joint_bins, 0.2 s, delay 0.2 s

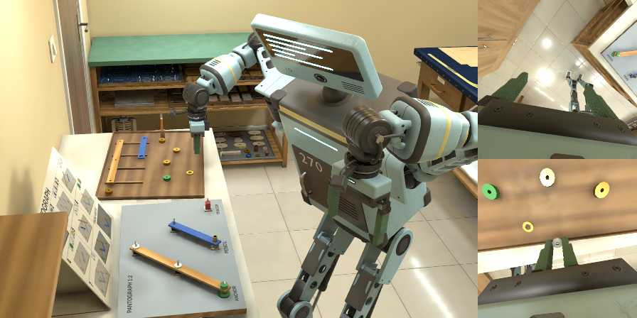R joints 84 126 -86 129 91 -65 32, 182 -554 68, 0 0 -100, -48 -87 0, 18. L joints 1 132 34 85 128 -99 18, 452 418 389, 0 0 -100, 0 -100 0, 110. Torso joints 444. Base. Camera 1245 1063 1067, -54 -70 -47, -79 61 1

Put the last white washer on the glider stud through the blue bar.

128 98 154 136 129 106 168 32 128 128 128 128 128 128 128 255 128 128 128 128
